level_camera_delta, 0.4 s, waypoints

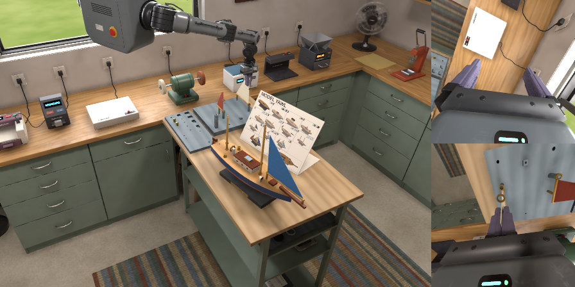R 199 1027 1943, 1 100 0, -89 1 -46, 5. L -630 778 2137, -24 94 -25, -66 3 75, 94. Base. Camera 1237, 0 61 79, 100 0 0

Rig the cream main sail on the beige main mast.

R496450480500500500495 L500500500500500500500 B500500500
